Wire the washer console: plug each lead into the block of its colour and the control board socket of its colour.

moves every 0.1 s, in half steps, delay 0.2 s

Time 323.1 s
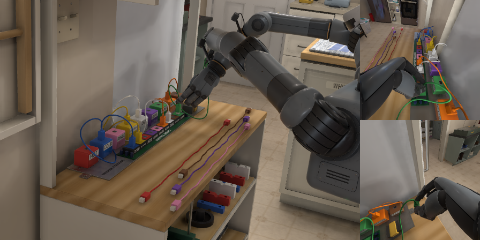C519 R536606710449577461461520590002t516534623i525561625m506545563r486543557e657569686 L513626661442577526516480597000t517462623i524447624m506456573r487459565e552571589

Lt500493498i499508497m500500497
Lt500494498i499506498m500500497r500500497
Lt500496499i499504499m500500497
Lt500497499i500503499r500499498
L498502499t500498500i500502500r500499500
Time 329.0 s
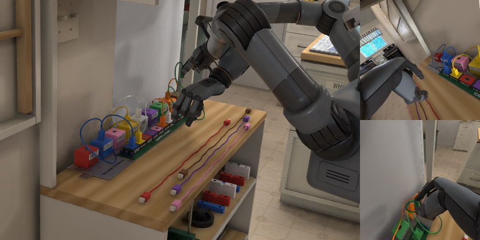C519 R512606673437577497520520596001t515535623i525560625m506545563r486543557e624552674 L513616584472595485566530569018t517478624i526430625m506456575r487459567e537540532

R458548445500550500500 L469512394456532480500
R468556459500534500500 L471516396455534482500
R481558476 L469518400455534482500
R493544491t505515495i499484494 L469522407455532482500e509548408
R499522497500500500500t504509498i499490497 L470528411455532482500e506576398
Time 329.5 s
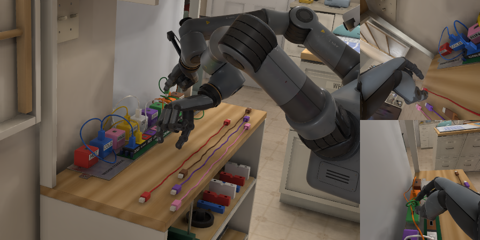C519 R501619660442578524559520578001t515536623i525560624m506545563r486543557e594558653 L503619551479585452589537527018t517478624i526430625m506456575r487459567e539546502

Rt504507498i499492497 L469536419457532483500e509592401
L472540429462530482500e518588417
L480540448469524487500e517572440
L488538468479516493500e509546467
L493530483e503522486
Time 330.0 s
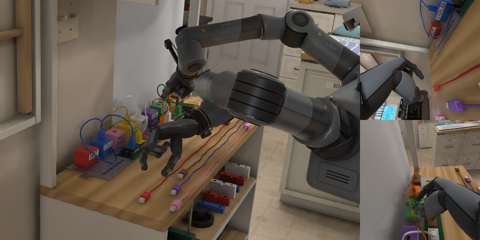C519 R500622659442578524559520578002t516534623i525560624m506545563r486543557e593560653 L496626532475569432596527492018t517478624i526430625m506456575r487459567e541564482

L498514495498502499500
hold
L500500500
hold
R498502499500502500500
R497506497500504500500
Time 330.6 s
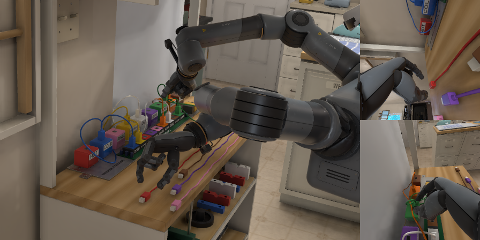C519 R500622659442578524559520578002t516534623i525560624m506545563r486543557e593560653 L495631528473565429596524485018t517478624i526430625m506456575r487459567e543570477

R494508498500506500500
R493508502
R490506505
R484502509
R484500509
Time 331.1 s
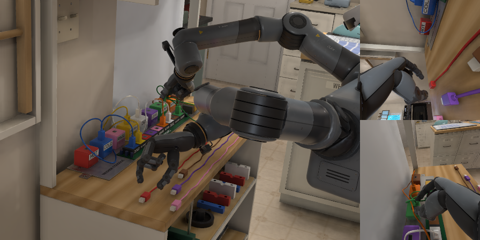C519 R499624659443578526562520576002t516534623i525560624m506545563r486543557e591561651 L495631528473565429596524485018t517478624i526430625m506456575r487459567e543570477

R487502508
R492504506500500500500
R497506503
R499506502497502501500
R501508503493504502500
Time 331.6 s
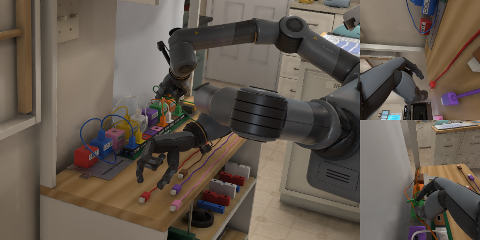C519 R496624661443578526562520576002t516534623i525560624m506545563r486543557e589564650 L495631528473565429596524485018t517478624i526430625m506456575r487459567e543570477

R501508503495504502500t501510497i499491497
R498510499502504501500t502512496i499489496
R496510499501502498500t502514496i499487496
R497510501493502502500t503516495i499485494
R501506504t503518494i499483493
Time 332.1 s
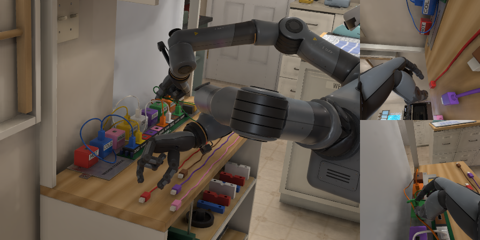C519 R496626661443578526564522574002t516534623i525560624m506545563r486543557e589565650 L495631528473565429596524485018t517478624i526430625m506456575r487459567e543570477

R502504501498500499500t504520493i499481492
R501502498503498497500
hold
hold
hold
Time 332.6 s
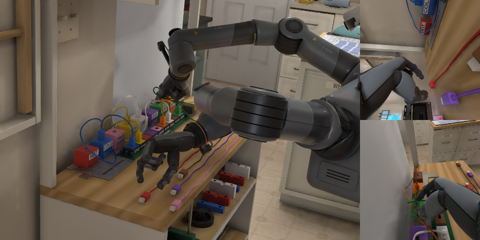C519 R496626661442578525564523574001t515535623i525559624m506545563r486543557e589565651 L495631528473565429596524485018t517478624i526430625m506456575r487459567e543570477

Rt504519493
R500500500t504513495i499487495m500499503r500499502
R500500500500498500500t503502499i500497499m500498507r500499505
R500496500502496501500t502494501i500504501m500499507r500498509
R502490501503494499500t502494501i500505501m500500507r500498507
R501484503503494499500t502494501i500505501m500501508r500499505
R499482502503494499500t501497500i500503500
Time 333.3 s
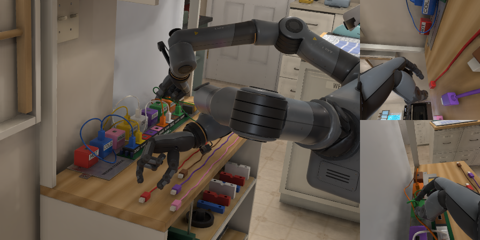C519 R496626662442578524563523575003t515533623i525561625m506543569r487541562e589564651 L495631528473565429596524485018t517478624i526430625m506456575r487459567e543570477

R499484502502494501500t500499500i500501500m500500502r500500502
R500490500502496501500m500500499r500500501
hold
Ri500499500r500500499
hold
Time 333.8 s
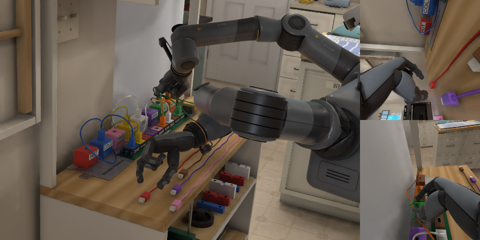C519 R496622662441577523559521578010t517528624i525565625m506544576r487540567e591562652 L495631528473565429596524485018t517478624i526430625m506456575r487459567e543570477

Rt500503500i500496500
Rt500505500i499494500
Rt500505500i499494500
Rt500505500i499494500
Rt500505500
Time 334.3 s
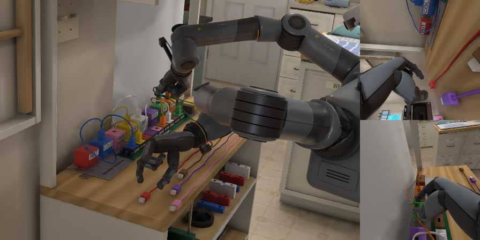C519 R496622662441577523559521578005t517531624i525561625m506544575r487540567e591562652 L495631528473565429596524485018t517478624i526430625m506456575r487459567e543570477

Rt500502500i500496499
Rt501510497i499490496m500500498r500500498
Rt500502500i500500499m500500499r500501500
Ri500503501m500500501r500500501
Rm500500501
